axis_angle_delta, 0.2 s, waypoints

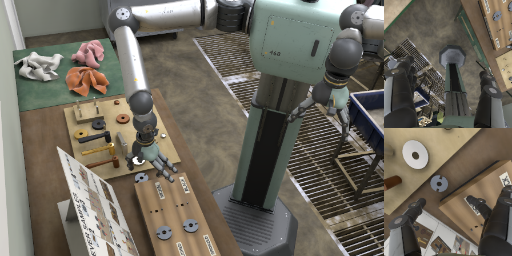R 442 -388 76, 0 0 -100, -5 100 0, 83, tips 0 -55 145, 23 101 130, 0 45 146, -23 102 129. L 394 116 427, 0 0 -100, 0 -100 0, 126, tips 0 76 145, 23 -74 147, 0 -74 147, -23 -74 147. Base. Camera 1307 -10 1160, -71 -18 -68, -31 95 6

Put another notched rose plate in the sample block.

right position: -0.9 -1.5 -0.8; rotation: -0.03 -0.01 1.00 19.5; gripper: 6.6; thumb: 0.0 0.8 0.0; index: 0.0 0.1 -0.1; middle: 0.0 -0.9 -0.9; ring: 0.0 0.0 0.0
left position: 0.0 0.0 0.0; rotation: 0.02 -0.99 -0.10 0.1
base: 0.0 0.0 0.0
